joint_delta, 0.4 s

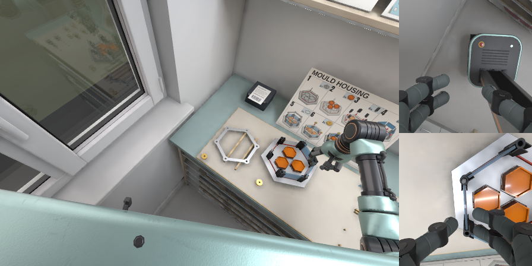R joints 9 28 88 27 -97 -57, 462 -406 133, 0 0 -100, 57 82 0, 17, tips 0 -18 145, 12 16 147, -12 17 147. L joints -55 1 136 1 -81 91, 131 240 107, 0 0 -100, 0 -100 0, 38, tips 0 28 146, 12 -27 147, -12 -27 147. Torso joints 930. Base. Camera 118 9 826, 51 8 -86, 15 -99 0

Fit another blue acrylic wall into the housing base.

R497507497509506499501t500500500i500500500m500499500 L496479503486502485500t500500500i500500500m500500500 B495486507
